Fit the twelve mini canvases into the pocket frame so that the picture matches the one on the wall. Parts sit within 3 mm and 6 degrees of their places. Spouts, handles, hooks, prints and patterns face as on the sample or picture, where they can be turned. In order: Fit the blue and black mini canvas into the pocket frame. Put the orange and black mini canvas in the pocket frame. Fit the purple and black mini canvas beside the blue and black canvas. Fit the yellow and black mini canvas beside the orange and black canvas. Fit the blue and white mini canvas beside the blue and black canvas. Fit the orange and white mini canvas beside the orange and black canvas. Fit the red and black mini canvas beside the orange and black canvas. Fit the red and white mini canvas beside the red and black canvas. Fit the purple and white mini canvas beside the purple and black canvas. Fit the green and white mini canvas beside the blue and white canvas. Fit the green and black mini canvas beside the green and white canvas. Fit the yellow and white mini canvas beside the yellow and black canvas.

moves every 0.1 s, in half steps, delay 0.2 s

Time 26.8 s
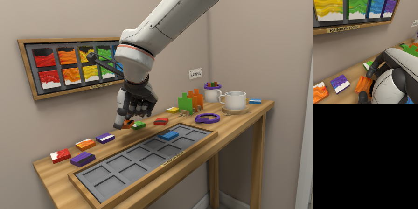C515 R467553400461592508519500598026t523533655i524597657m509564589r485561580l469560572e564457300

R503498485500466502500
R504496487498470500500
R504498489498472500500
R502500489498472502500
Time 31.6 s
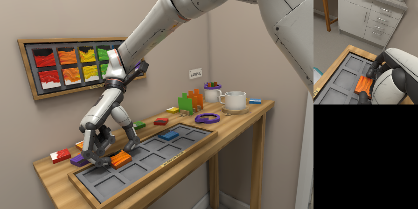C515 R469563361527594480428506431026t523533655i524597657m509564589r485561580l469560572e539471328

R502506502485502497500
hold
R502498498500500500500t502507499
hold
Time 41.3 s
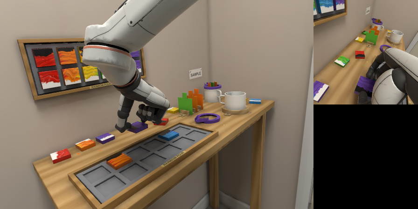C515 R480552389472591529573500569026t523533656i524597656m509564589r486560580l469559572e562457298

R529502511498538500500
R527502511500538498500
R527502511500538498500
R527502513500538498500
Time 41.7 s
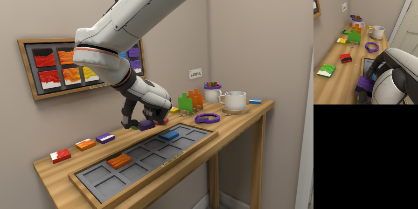C515 R487552392481592536589501545026t523533656i524597656m509564589r486560580l469559572e555459302

R529500513500538500500
R527500511500536500500
R527500513500538500500
R527500513498538498500
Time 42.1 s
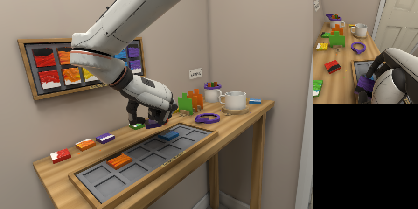C515 R493552394493592539598500517026t523533656i524597656m509564589r486560580l469559572e549461307

R529500513498538498500
R527500513500538500500
R529500515502538500500
R529498515500536500500
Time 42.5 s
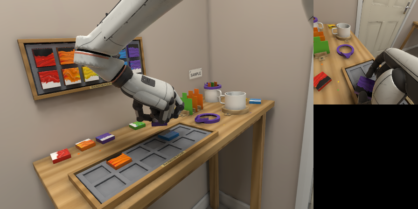C515 R499552397504592539599500489026t523533656i524597656m509564589r486560580l469559572e543464314

R527498515500536500500
R527500515500538500500
R527500513500538500500
R529504515500538500500
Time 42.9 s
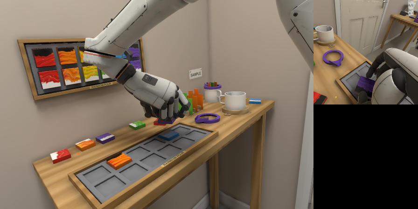C515 R505552400515592536592500461026t523533656i524597656m509564589r486560580l469559572e539468321

R529508515500536500500
R527520513500532500500
R520532508500526500500
R513532506500516500500
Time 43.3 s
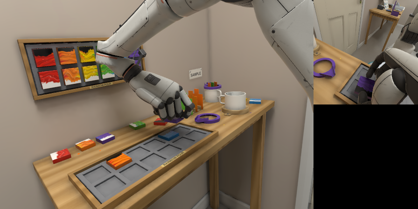C515 R511553403525592530577500437026t523533656i524597656m509564589r486560580l469559572e537472329

R508520500
R504506499
hold
R500500498500500500500
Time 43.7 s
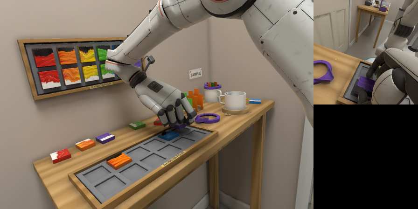C515 R514559405529592527568500427026t523533656i524597656m509564589r486560580l469559572e536475334

R502500498
hold
hold
R509508504500498508500
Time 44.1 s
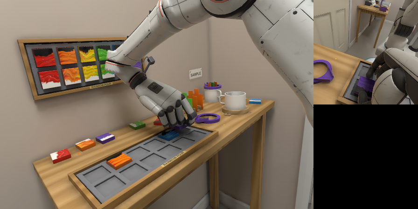C515 R514560405529592527568500427026t523533656i524597656m509564589r486560580l469559572e536475334

R514516508501498514500
R513516506501498514500
R508510500500498510500
R508506500
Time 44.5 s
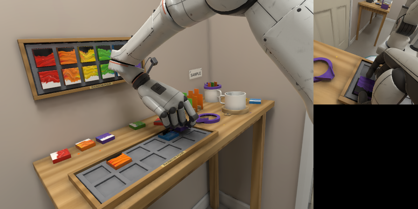C515 R515562406524593527569503428026t523533656i524597656m509564589r486560580l469559572e538474333

R508502500500500498500
R504504499502502487500
R500506498504502481500
R498506498503500485500
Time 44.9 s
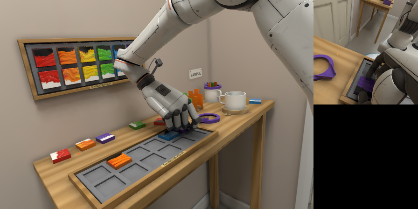C515 R517564406521594527569505428027t523532656i524596656m509564589r486560580l469559572e539473333

hold
hold
Rt501504499i500496499r500501500
Rt500501500i500499500
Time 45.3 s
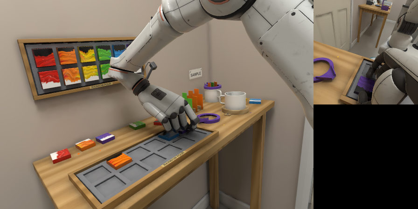C515 R517565406530591529569500428027t523532656i524596656m509564589r486560580l469559572e536476335

Rt500499500i500501500r500499500
R502498500t500498500i500502500r500499500
hold
Rt500499500i500502500m500499502r500500501l500499501
Rt500501499m500499508r500500505l500499504
Rt500502499m500499508r500499505l500498504
R500496500m500500509r500498510l501498508
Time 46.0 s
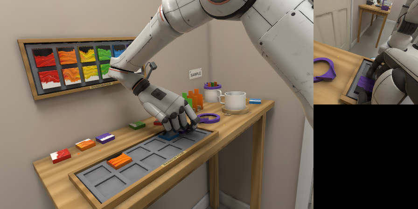C515 R517565406530591529569500428029t523531656i524599656m509563590r486559581l469558573e536476335

R500488500m500499508l500500505
R502480500t500501500m500499507r499499506l500500504
R509462502500496500500r499500503l500500502
R516446511500492500500t499499501i499503501l501500502
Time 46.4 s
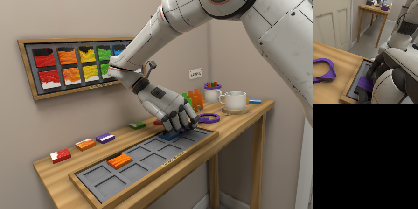C515 R516563406530591529569500428027t523532655i524599656m509562603r486557591l469557581e536476335

R534436528500484500500t499497503i499504503l501500502
R553436543500476500500i499503503r500500501
R565440552502470500500l500499501
R570446558502466498500
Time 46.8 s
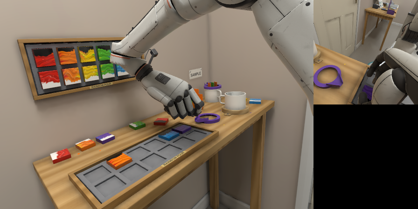C515 R521552411527591531576500435030t523531657i523603658m509562605r486557593l469557583e539473332

R571462562502464498500l501499501
R573480563502464498500
R575492563502462498500
R573498561502462500500
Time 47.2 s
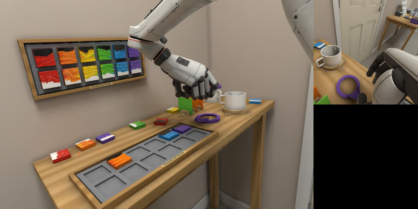C515 R535542424518591537590500456031t523530658i523603659m509562605r486557594l470556584e548467327

R573498561504464499500
R573498561504464499500
R573498561504464499500
R573498561504464499500
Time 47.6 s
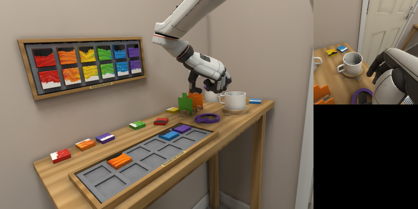C515 R551542439507591541599500483031t523530658i523603659m509562605r486557594l470555585e556464323

R573498563502462500500
R574498565502462500500
R576498565504464501500
R573498563504464501500
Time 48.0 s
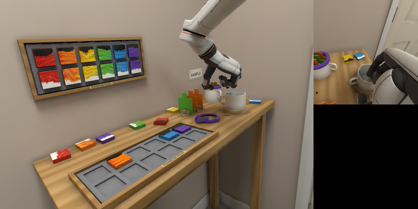C515 R566542453495591541599500511031t523530658i523603659m509562605r486557594l470555585e563462321

R573498563504464499500
R573502563504464499500
R574514565504464501500
R572528565504464501500
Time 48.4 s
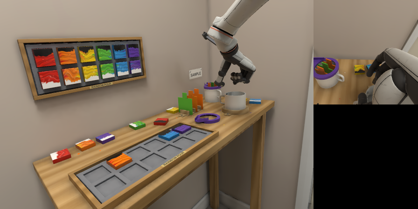C515 R581542467483591539593501538031t523530658i523603659m509562605r486557594l470555585e569462324

R570542564504466501500
R569550560504468501500
R559554550504474501500
R546552538506480499500
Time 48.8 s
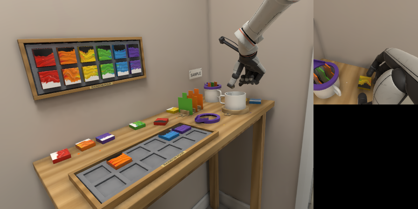C515 R595549481472590533579502562031t523530658i523603659m509562605r486557594l470555585e576467334

R527540521506488499500
R510524508
R502510500
hold
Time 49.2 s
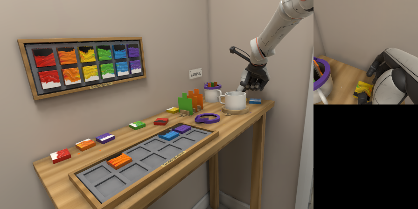C515 R603559488468590530569500572031t523530658i523603659m509562605r486557594l470555585e583474344

hold
hold
hold
hold
R498498498
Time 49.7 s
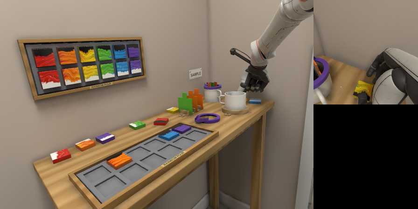C515 R603560489469590531570500571031t523530658i523603659m509562605r486557594l470555585e583474345

R495498497
hold
hold
hold
R500506498
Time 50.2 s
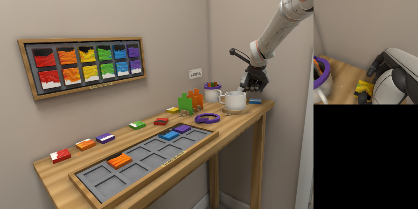C515 R602560488469590531570500571031t523530658i523603659m509562605r486557594l470555585e583474344

R498514498
R496522499
R498520498500498500500
R499518496
R500512498t501503497i501497497
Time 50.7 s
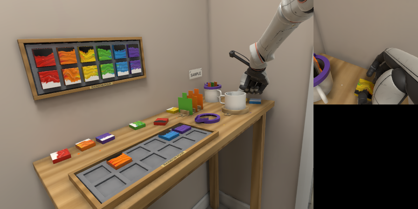C515 R602563489469590531570500571031t523530658i523603659m509562605r486557594l470555585e583475345

R500506498t501505497i501495497
hold
Rt500503499i500496500
Ri500495500
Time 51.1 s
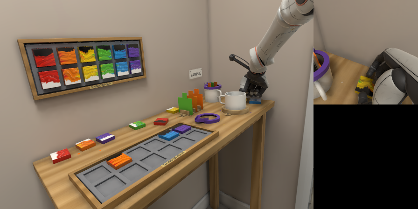C515 R602567489468590531569500572027t523533656i523600657m509562605r486557594l470555585e583476346

R500498498t499498502i500499500
Rt500501501i501497498m500500498r500500498l500500498
R500496498t501504500i501496498m500500495r500500496l501500496
R500490498t501505499i501495498r500500496
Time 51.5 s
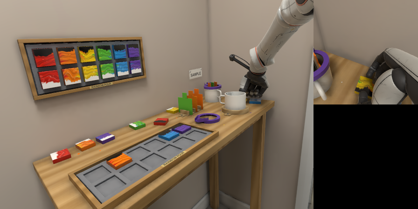C515 R602567489468590531569500572025t523533656i524597657m509562605r486557594l470555585e583476346

R497478496t501506497m500500495r500500496l501501496
R492456489500504500500m500500496r500500496l501501496
R482438481500508500500m500500496r500501496
R462430463500514500500m500500496r500501496l500501497
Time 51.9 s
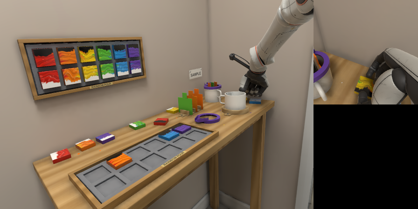C515 R602565488468590531569500572025t523533656i524597656m509562600r486557590l470556580e583475346

R443432446500520500500m500500496r500501496l500501497
R430436436500524500500m500500496r500501496l500501497
R426440433498524500500m500501496r500501496l500501497
R425454429498526500500
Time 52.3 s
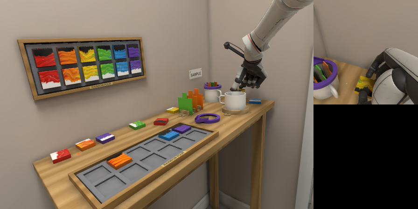C515 R595551481471589534577500564025t524533655i524597656m509562594r486558585l470558576e578468336

R422468425498528498500m500502498r499502498l500501498
R418484422496528501500
R416494425496528501500
R418502426496528501500m500500499r500502499
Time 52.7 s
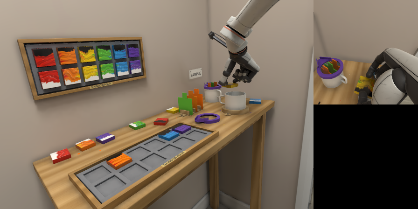C515 R579541467479589540588500547026t524533655i524597656m509563590r486559581l469559573e570461321

R418502424498530500500
R418502424496530501500
R418502426496528501500
R416502427496528501500
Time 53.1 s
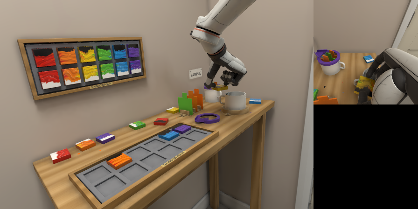C515 R562540450488589544596500526026t524533655i524597656m509564589r486561580l469559572e566459313

R416502423496530501500
R416502423496530501500
R416502425496530503500
R416502425496530503500
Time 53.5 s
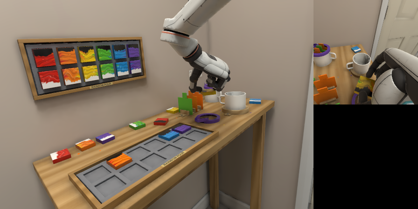C515 R545540434498589545600500504026t524533655i524597656m509564589r486561580l469559572e562459312

R416504425496528501500
R416504423496530501500
R416502425496530501500
R416502425496530503500
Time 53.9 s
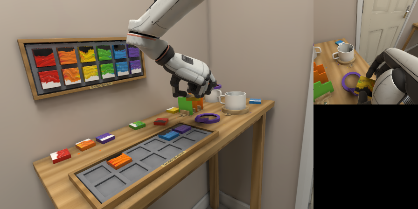C515 R528540418508589544598500482026t524533655i524597656m509564589r486561580l469559572e554461314

R418502426498530502500
R418502426498530500500
R418506426498530500500
R418520426498530502500
